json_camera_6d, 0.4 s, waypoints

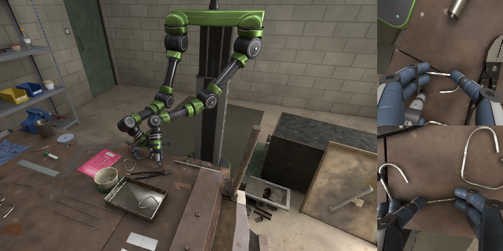R -265 188 1118, -1 87 50, -100 -3 4, 51, tips 0 -35 146, 12 33 146, -12 33 147. L -172 203 1095, 3 83 56, 11 55 -83, 35, tips 0 26 146, 12 -26 147, -12 -25 146. Camera 1628, 0 -84 -55
{"right": {"position": [-0.265, 0.188, 1.118], "rotation": [-0.046, 0.500, -0.865, -0.999, -0.029, 0.036], "gripper": 0.051, "thumb": [0.000, -0.035, 0.146], "index": [0.012, 0.033, 0.146], "middle": [-0.012, 0.033, 0.147]}, "left": {"position": [-0.172, 0.203, 1.095], "rotation": [0.993, -0.090, 0.074, 0.111, 0.550, -0.828], "gripper": 0.035, "thumb": [0.000, 0.026, 0.146], "index": [0.012, -0.026, 0.147], "middle": [-0.012, -0.025, 0.146]}}

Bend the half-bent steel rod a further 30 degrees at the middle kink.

{"right": {"position": [-0.260, 0.205, 1.126], "rotation": [0.077, 0.488, -0.870, -0.997, 0.056, -0.057], "gripper": 0.070, "thumb": [0.000, -0.048, 0.146], "index": [0.012, 0.033, 0.146], "middle": [-0.012, 0.044, 0.151]}, "left": {"position": [-0.173, 0.217, 1.111], "rotation": [0.991, 0.025, -0.135, -0.126, 0.557, -0.821], "gripper": 0.039, "thumb": [0.000, 0.018, 0.144], "index": [0.012, -0.025, 0.147], "middle": [-0.012, -0.051, 0.150]}}
